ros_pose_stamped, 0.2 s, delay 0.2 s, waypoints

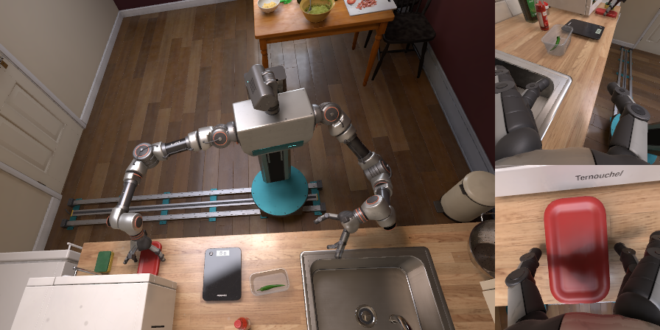R 538 -699 939, 48 -7 -88, -14 -99 0, 118, tips 0 -69 145, 23 102 129, 0 67 147, -23 102 129. L 596 101 1029, 18 -89 -41, -98 -20 1, 94, tips 0 58 146, 23 -100 131, 0 -53 147, -23 -100 131. Base. Camera 888 -95 2205, -50 -5 -86, 15 98 -14
right_pose: {position: {x: 0.5380, y: -0.6994, z: 0.9394}, orientation: {x: 0.966, y: -0.068, z: 0.248, w: 0.017}}
right_gripper: {position: 0.1177}
right_thumb: {thumb_x: 0.0000, thumb_y: -0.0688, thumb_z: 0.1454}
right_index: {index_x: 0.0230, index_y: 0.1022, index_z: 0.1293}
right_middle: {middle_x: 0.0000, middle_y: 0.0666, middle_z: 0.1469}
right_ring: {ring_x: -0.0230, ring_y: 0.1021, ring_z: 0.1295}
left_pose: {position: {x: 0.5959, y: 0.1010, z: 1.0295}, orientation: {x: 0.653, y: -0.529, z: 0.416, w: 0.347}}
left_gripper: {position: 0.0935}
left_thumb: {thumb_x: 0.0000, thumb_y: 0.0584, thumb_z: 0.1460}
left_index: {index_x: 0.0230, index_y: -0.1004, index_z: 0.1312}
left_middle: {middle_x: 0.0000, middle_y: -0.0528, middle_z: 0.1471}
left_ring: {ring_x: -0.0230, ring_y: -0.1004, ring_z: 0.1312}
base: {forward: 0.0000, left: 0.0000, turn_left: 0.000}

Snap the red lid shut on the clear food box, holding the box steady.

right_pose: {position: {x: 0.5381, y: -0.6994, z: 0.9362}, orientation: {x: 0.965, y: -0.075, z: 0.250, w: 0.020}}
right_gripper: {position: 0.1183}
right_thumb: {thumb_x: 0.0000, thumb_y: -0.0696, thumb_z: 0.1451}
right_index: {index_x: 0.0230, index_y: 0.1025, index_z: 0.1291}
right_middle: {middle_x: 0.0000, middle_y: 0.0666, middle_z: 0.1471}
right_ring: {ring_x: -0.0230, ring_y: 0.1024, ring_z: 0.1292}
left_pose: {position: {x: 0.5963, y: 0.1011, z: 1.0297}, orientation: {x: 0.653, y: -0.530, z: 0.416, w: 0.347}}
left_gripper: {position: 0.0535}
left_thumb: {thumb_x: 0.0000, thumb_y: 0.0473, thumb_z: 0.1454}
left_index: {index_x: 0.0230, index_y: -0.0998, index_z: 0.1318}
left_middle: {middle_x: 0.0000, middle_y: -0.0369, middle_z: 0.1451}
left_ring: {ring_x: -0.0230, ring_y: -0.0998, ring_z: 0.1318}
base: {forward: -0.0001, left: 0.0001, turn_left: 0.000}
